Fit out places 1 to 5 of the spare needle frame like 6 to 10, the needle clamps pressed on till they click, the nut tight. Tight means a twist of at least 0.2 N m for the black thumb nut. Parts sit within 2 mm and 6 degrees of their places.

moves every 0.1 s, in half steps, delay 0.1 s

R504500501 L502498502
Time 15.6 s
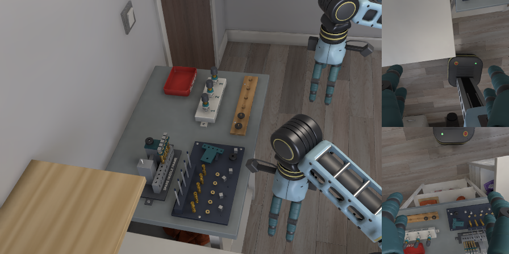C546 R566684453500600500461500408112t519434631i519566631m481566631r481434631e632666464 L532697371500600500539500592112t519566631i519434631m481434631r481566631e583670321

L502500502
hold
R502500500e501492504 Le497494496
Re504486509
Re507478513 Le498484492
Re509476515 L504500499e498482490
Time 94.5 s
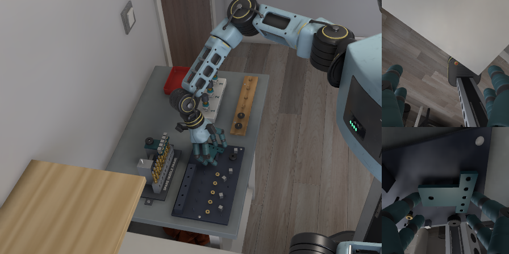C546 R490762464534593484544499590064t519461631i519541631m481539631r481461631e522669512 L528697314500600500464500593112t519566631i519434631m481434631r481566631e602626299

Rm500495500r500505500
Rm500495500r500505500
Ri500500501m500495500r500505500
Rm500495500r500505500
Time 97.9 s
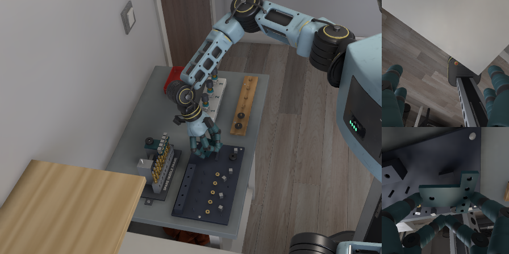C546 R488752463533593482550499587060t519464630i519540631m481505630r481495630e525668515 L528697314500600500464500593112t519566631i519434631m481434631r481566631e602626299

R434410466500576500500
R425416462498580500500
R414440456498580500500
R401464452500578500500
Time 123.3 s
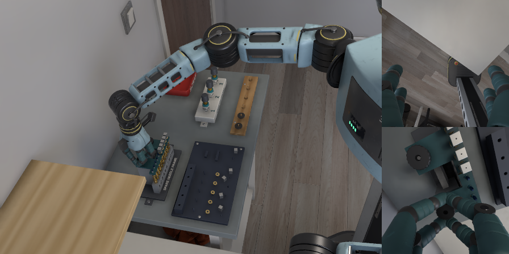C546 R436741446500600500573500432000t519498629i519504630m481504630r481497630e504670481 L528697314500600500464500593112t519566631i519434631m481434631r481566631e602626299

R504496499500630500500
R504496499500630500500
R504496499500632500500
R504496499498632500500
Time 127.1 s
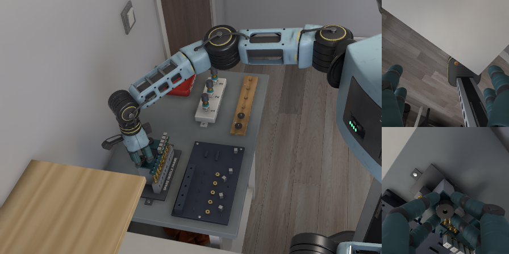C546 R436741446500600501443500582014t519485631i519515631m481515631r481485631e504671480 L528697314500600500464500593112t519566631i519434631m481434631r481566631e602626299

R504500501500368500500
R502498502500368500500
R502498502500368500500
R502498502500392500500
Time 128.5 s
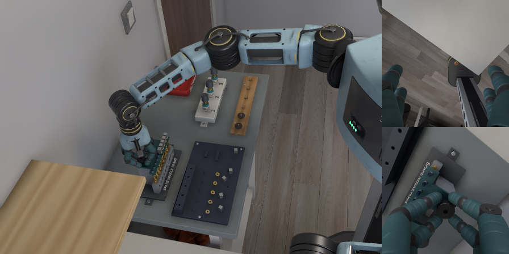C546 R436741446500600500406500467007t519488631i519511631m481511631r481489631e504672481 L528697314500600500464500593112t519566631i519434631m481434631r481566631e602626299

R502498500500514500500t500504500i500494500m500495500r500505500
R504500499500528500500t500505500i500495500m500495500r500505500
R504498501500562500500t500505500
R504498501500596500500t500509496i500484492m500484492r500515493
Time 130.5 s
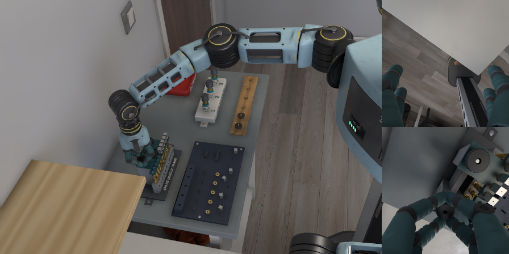C546 R436741446500600499599500517000t519496630i519505631m481505631r481496631e504670480 L528697314500600500464500593112t519566631i519434631m481434631r481566631e602626299

R504496501500630500500
R502498502500630500500
R502498502500632500500
R504496501500632500500
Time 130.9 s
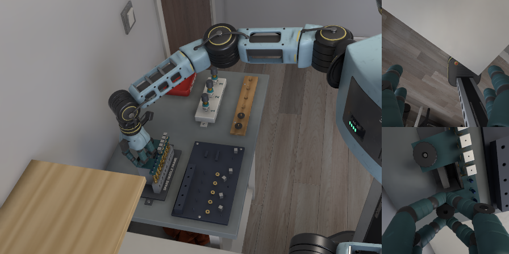C546 R436741446500600500580500440000t519496630i519505631m481505631r481496631e504670480 L528697314500600500464500593112t519566631i519434631m481434631r481566631e602626299

R504496501500630500500e499490494
R504498501500630500500
R504496501500630500500
R504496501500630500500
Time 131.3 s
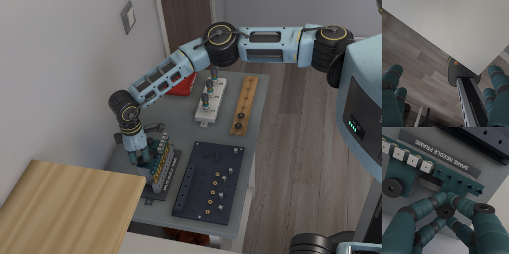C546 R436741446500600500511500401000t519496630i519505631m481505631r481496631e503669480 L528697314500600500464500593112t519566631i519434631m481434631r481566631e602626299

R504496501500630500500
R504496501500624500500
R504496501500586500500
hold
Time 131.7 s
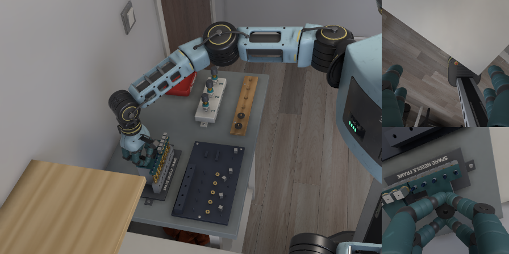C546 R436741446500600500438500422000t519496630i519505631m481505631r481496631e503668480 L528697314500600500464500593112t519566631i519434631m481434631r481566631e602626299

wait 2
Rt499521487i500465474m500465474r500533475
Rt499519489i500469479m500469479r500530480
R504496499500498500500t500512493i500477486m500477486r500521487
R504498501500486500500t500500498i500495495m500495495r500504496
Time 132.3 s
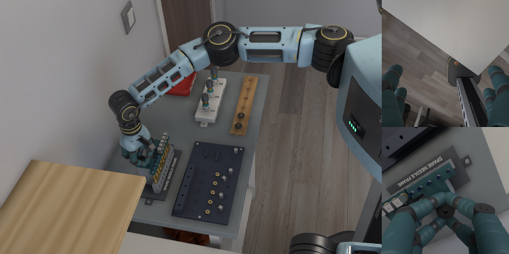C546 R436741446500600500430500428000t519496630i519505631m481505631r481496631e503668480 L528697314500600500464500593112t519566631i519434631m481434631r481566631e602626299

R504498501500448500500t500491501i500508499m500508499r500491500
R504498501500406502500t500491501i500510500m500509500r500490501
R502496500500380502500
R502498500500370500500m500505501
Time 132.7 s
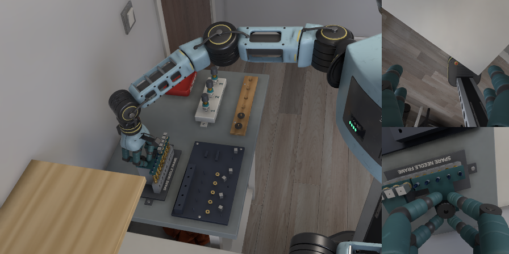C546 R436741446500600500462500408009t519487631i519512631m481512631r481488631e503668480 L528697314500600500464500593112t519566631i519434631m481434631r481566631e602626299

R502500500500368500500r500498500
R502500500500368500500m500501500
R502498502500368500500
R504498501500368500500
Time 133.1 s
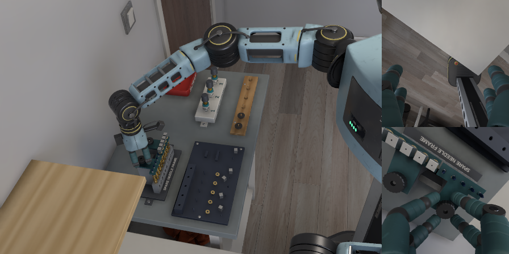C546 R436741446500600500541500409014t519485631i519515631m481515631r481485631e504669480 L528697314500600500464500593112t519566631i519434631m481434631r481566631e602626299

R504498501500368500500
R504498499500368500500
R502498500500368500500
R502498500500366500500e498496490
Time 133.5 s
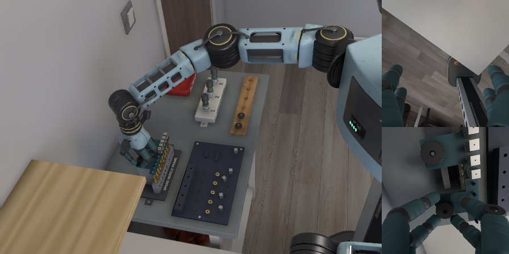C546 R436741446500600500595500469014t519485631i519515631m481515631r481485631e504670480 L528697314500600500464500593112t519566631i519434631m481434631r481566631e602626299

R502500502500366500500
R502498502500368502500
R504498501500368500500
R504498501500368500500
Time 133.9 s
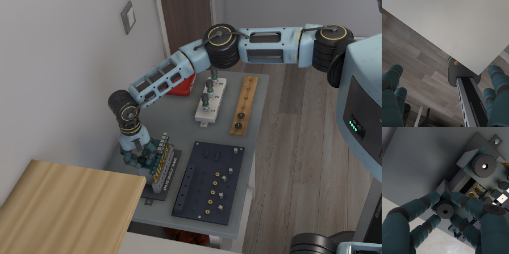C546 R436741446500600500587500549014t519485631i519515631m481515631r481485631e503670480 L528697314500600500464500593112t519566631i519434631m481434631r481566631e602626299

R504498499500368500500
R502498500498368500500
R502498500498368500500
R502498502500368500500
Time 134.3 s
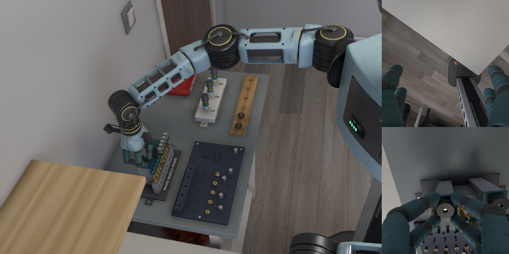C546 R436741446501600500523500597014t519485631i519515631m481515631r481485631e503670480 L528697314500600500464500593112t519566631i519434631m481434631r481566631e602626299

R502498502500368500500
R502500502500366500500
R504500501500366500500
R504498499498368500500
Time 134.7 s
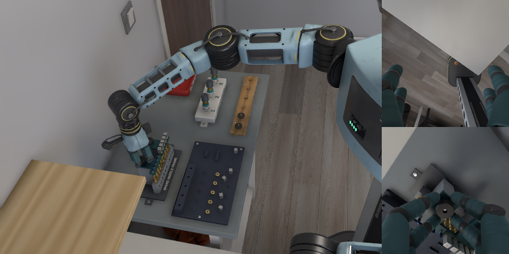C546 R436741446500600501443500582014t519485631i519515631m481515631r481485631e503671480 L528697314500600500464500593112t519566631i519434631m481434631r481566631e602626299

R504498499498368500500
R502498502500368500500
R502498502500368500500
R502498502500376500500
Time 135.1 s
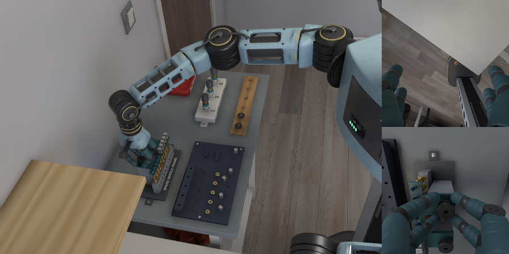C546 R436741446500600500401500514014t519485631i519515631m481515631r481485631e504672481 L528697314500600500464500593112t519566631i519434631m481434631r481566631e602626299

R502498500500414500500
R504498501500456500500
hold
hold
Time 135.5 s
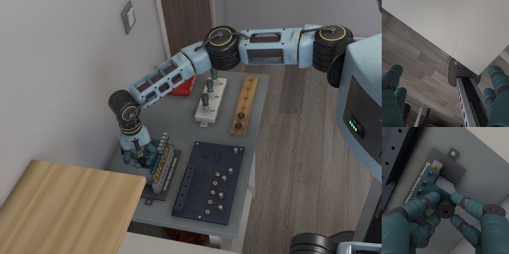C546 R436741446500600500406500466014t519485631i519515631m481515631r481485631e504672481 L528697314500600500464500593112t519566631i519434631m481434631r481566631e602626299

R502500500
hold
hold
R502498502500504500500t500505500i500495500m500495500r500505500
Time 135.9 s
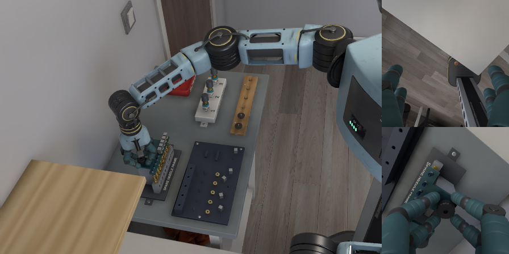C546 R436741446500600500406500465014t519485631i519515631m481515631r481485631e504672480 L528697314500600500464500593112t519566631i519434631m481434631r481566631e602626299

R502498502500506500500
R504498501500508500500t500505500i500495500m500495500r500505500
R504498499500510500500t500505500i500495500m500495500r500505500
R504498499500516502500t500505500i500495500m500495500r500505500
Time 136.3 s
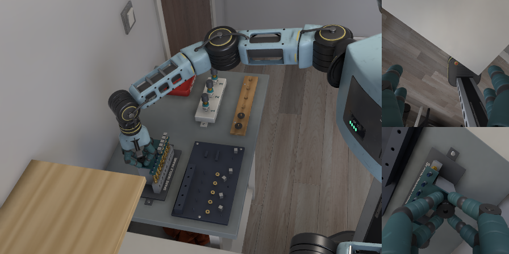C546 R436741446500600500405500469004t519491631i519510631m481510631r481490631e504672480 L528697314500600500464500593112t519566631i519434631m481434631r481566631e602626299

R502498500500528502500t500505500i500495500m500495500r500505500
R502498502500560500500t500502499i500496498m500496498r500504498e499496494
R502498502500596500500t500511494i500483491m500482491r500517491
R502498502500620500500t500518490i500473484m500473484r500526484
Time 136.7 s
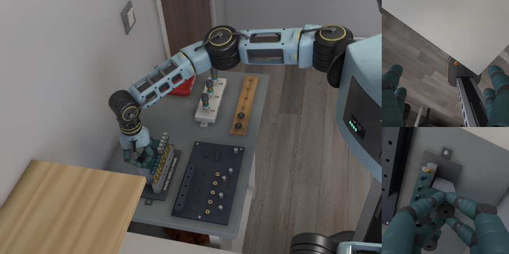C546 R436741446500600500400500494000t519494631i519507631m481507631r481494631e504672481 L528697314500600500464500593112t519566631i519434631m481434631r481566631e602626299

R502498500500628500500t499522487i500468478m500467477r500532478
R504498501500630500500t499522485i500467475m500465473r500534474
R504496501500630502500t499523485i500466474m500466473r500533474
R504498501500632502500i500466473
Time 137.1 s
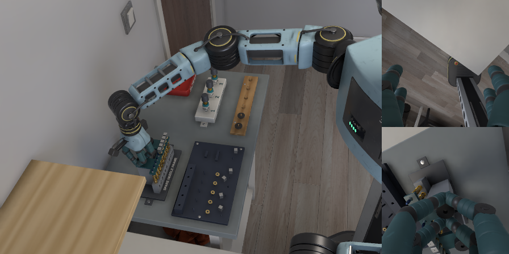C546 R436741446500600500426500567000t519497629i519504630m481504630r481497629e504671480 L528697314500600500464500593112t519566631i519434631m481434631r481566631e602627299

R502498502500632500500e501494494
R502498502500630500500
R502496502500630500500
R504496501500630500500
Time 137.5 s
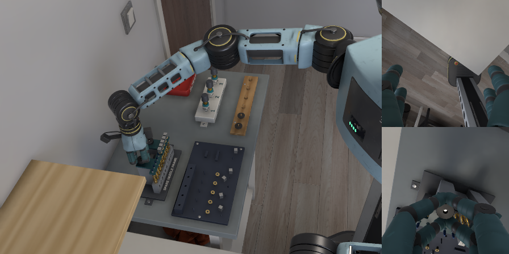C546 R436741446501600500498500600000t519497629i519504630m481504630r481498629e503671480 L528697314500600500464500593112t519566631i519434631m481434631r481566631e602626299

R504498501500630500500
R504498501500630500500
R504498501500632500500
R504496501500632500500m500465472
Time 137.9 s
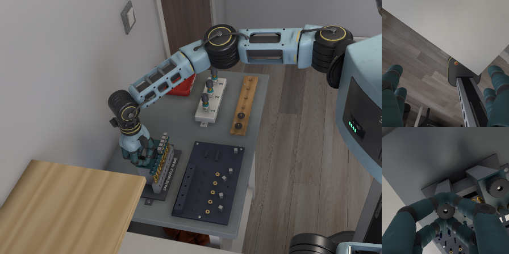C546 R436741446500600500571500570000t519497630i519506631m481504631r481498629e504670480 L528697314500600500464500593112t519566631i519434631m481434631r481566631e602626299

R504498501502630500500
R504498501502630500500
R504498501500630500500
R504496501500632500500e501492496
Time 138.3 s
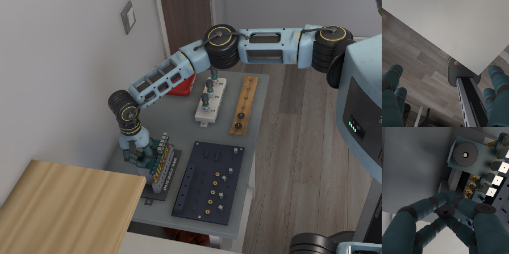C546 R436741446500600500600500496000t519497630i519506631m481505631r481498629e503670480 L528697314500600500464500593112t519566631i519434631m481434631r481566631e602626299

R504496501500630500500
R504496501500630500500
R504496501500630500500
R504496499500632500500
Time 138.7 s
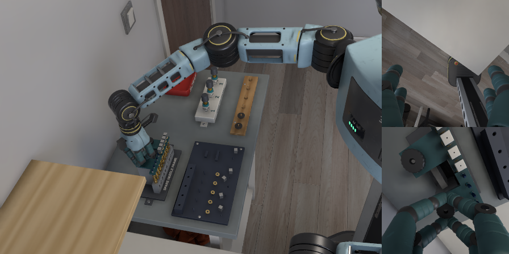C546 R436741446500600500565500424000t519497630i519506631m481505631r481499629e503669480 L528697314500600500464500593112t519566631i519434631m481434631r481566631e602626299

R504496499500632500500
R504498499500630500500
R504498499500630500500m500463470
R504496499500630500500
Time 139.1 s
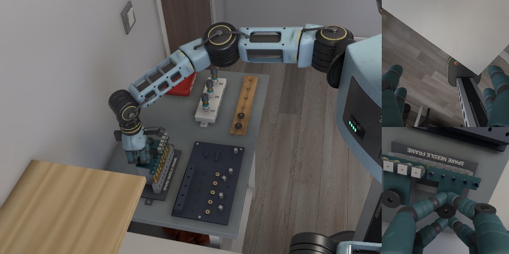C546 R436741446500600500489500401000t519497630i519506631m481506632r481499629e503669480 L528697314500600500464500593112t519566631i519434631m481434631r481566631e602626299

R504496499500624500500r500529476
R504496499500586500500
hold
Rt500521487i500466475m500464473r500527480
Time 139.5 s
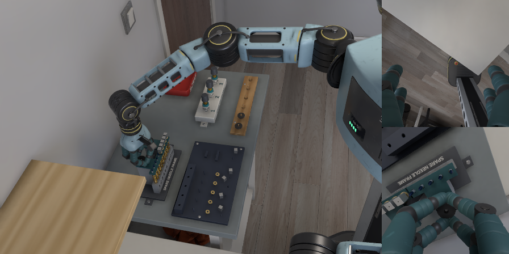C546 R436741446500600500430500428000t519497630i519506631m481507632r481500628e503669480 L528697314500600500464500593112t519566631i519434631m481434631r481566631e602626299

Rt500516491i500473482m500470480r500520487
Rt500518489i500471480m500468478r500522485
Ri500470479m500467477r500523484
R502496500500496502500t500512493i500478486m500475484r500515490
R502496500500486502500t500499499i500495496m500492494r500499499
R502498500500448500500t499490501i500508500m500505498r500487503
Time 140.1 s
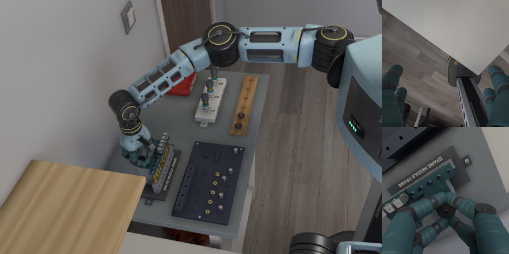C546 R436741446500600500430500429000t519496630i519506631m481509633r481500628e503669480 L528697314500600500464500593112t519566631i519434631m481434631r481566631e602626299

R504498499500408500500t499490501i500509500m500506499r500486503
R504498499500380500500e499500494
R504498501500370500500r500493502
R502498502500366500500r500497501
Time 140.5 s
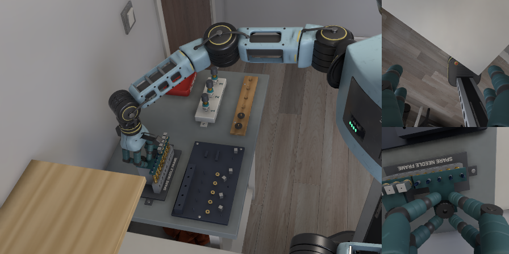C546 R436741446500600500469500405011t518486631i519513631m481513631r481488630e503669480 L528697314500600500464500593112t519566631i519434631m481434631r481566631e602626299

R502498502500366500500r500499500
R502500500500368500500
R502500502500368500500
R504498501500368500500
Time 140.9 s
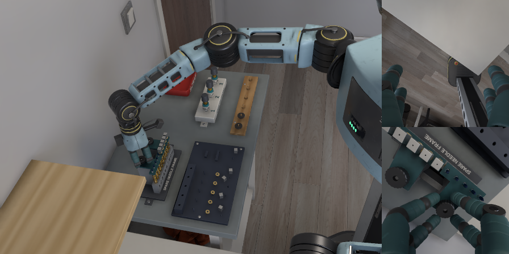C546 R436741446500600500550500413014t518485631i519515631m481515631r481485631e503669480 L528697314500600500464500593112t519566631i519434631m481434631r481566631e602626299

R504498501500366500500
R504498499500366502500
R502498500500366502500
R502498502500368500500
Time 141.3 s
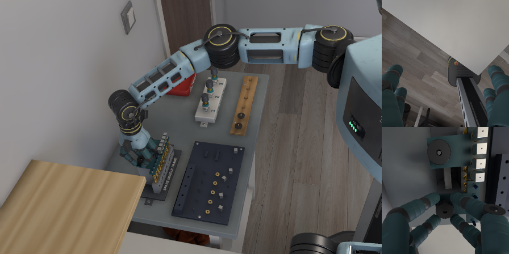C546 R436741446500600500598500479014t518485631i519515631m481515631r481485631e503670480 L528697314500600500464500593112t519566631i519434631m481434631r481566631e602626299

R502498502500368500500e496498491
R502498500500368500500
R502498500500368500500
R504500501500366500500
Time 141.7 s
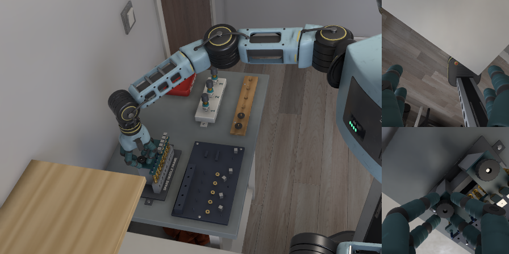C546 R436741446500600500582500558014t518485631i519515631m481515631r481485631e503670480 L528697314500600500464500593112t519566631i519434631m481434631r481566631e602626299

R504500501498366500500
R502498502498368500500
R502498502500368500500
R502498500500368500500
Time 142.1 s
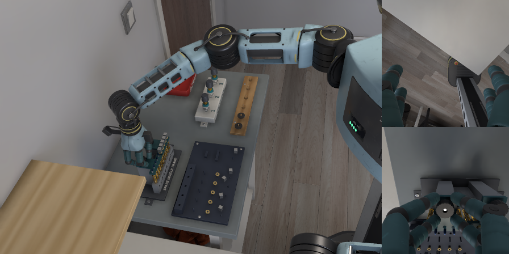C546 R436741446501600500512500599014t518485631i519515631m481515631r481485631e504671480 L528697314500600500464500593112t519566631i519434631m481434631r481566631e602626299

R504498499500366500500
R504498499500366500500
R504498501500366500500
R502498502498368500500
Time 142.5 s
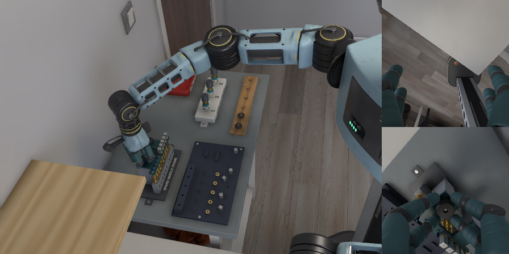C546 R436741446500600501435500576014t518485631i519515631m481515631r481485631e504671480 L528697314500600500464500593112t519566631i519434631m481434631r481566631e602626299

R502498502498368500500
R502498502500368500500
R502498502500374500500
R502498502500414500500
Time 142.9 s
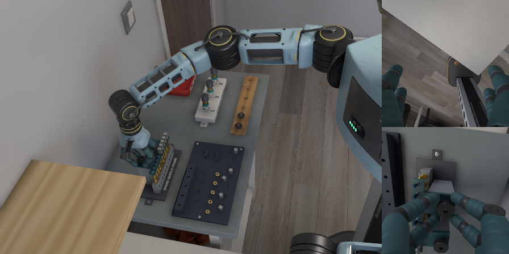C546 R436741446500600500400500503014t518485631i519515631m481515631r481485631e504672481 L528697314500600500464500593112t519566631i519434631m481434631r481566631e602626299

R504500499500458500500
hold
hold
R502498502500500500500
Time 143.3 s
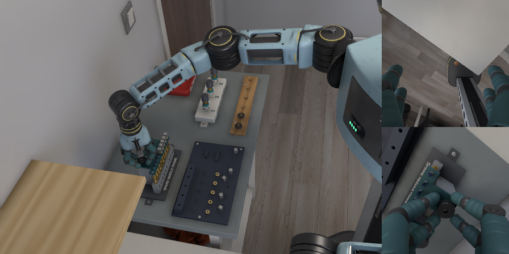C546 R436741446500600500406500465014t518485631i519515631m481515631r481485631e504672481 L528697314500600500464500593112t519566631i519434631m481434631r481566631e602626299

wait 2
R502498500500502500500t500504500i500496500m500494500r500505500
R502498500500506500500e501494494
R504498499500508500500t500504500i500496500m500494500
R504498501500510500500t500504500i500496500m500494500r500505500
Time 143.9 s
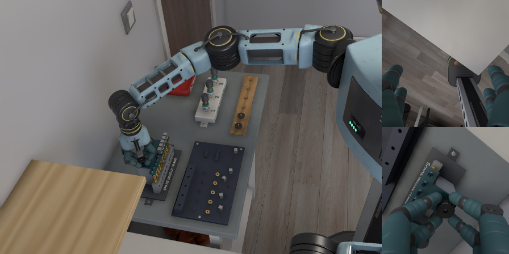C546 R436741446500600500406500467008t518488631i519512631m481510631r481489631e504672480 L528697314500600500464500593112t519566631i519434631m481434631r481566631e602626299

R504498501500516500500t500504500i500496500m500495500r500505500
R502498502500526500500t500504500i500496500r500505500
R502498500500558500500t500505500i500496500r500504500
R502498500500592500500t500501499i500499499m500496498r500502499
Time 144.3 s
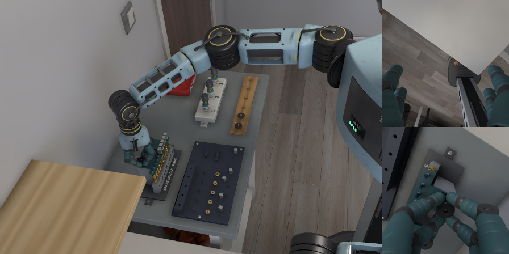C546 R436741446500600500402500479000t518492631i519508631m481507632r481493631e504671480 L528697314500600500464500593112t519566631i519434631m481434631r481566631e602626299

R504498501500614502500t500509495i500485493m500482491r500516492
R504500501500622502500t500518489i500473482m500469479r500528481
R502498502500624500500t500524484i500465473m500461469r500536471
R502498502500624500500i500467474m500462470r500535472
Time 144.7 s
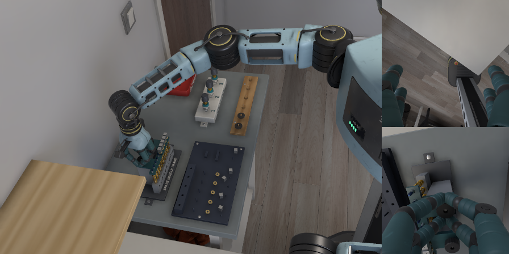C546 R436741446500600500412500547000t518494630i519505630m481503631r481497630e504671481 L528697314500600500464500593112t519566631i519434631m481434631r481566631e602626299

R504496501500624500500t500521486i500469476m500465471r500533474
R504496501500624502500t500521487
R504496501500624500500
R504496501500624500500m500464471e496494491
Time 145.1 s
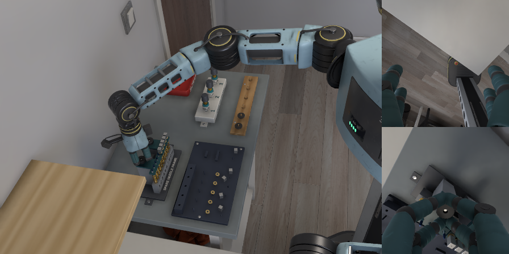C546 R436741446500600500470500595000t519497628i519503629m481504631r481497629e504671480 L528697314500600500464500593112t519566631i519434631m481434631r481566631e602626299

R504496501500624500500r500532475
R504496501500624502500
R504496501500624502500
R504496501500624500500
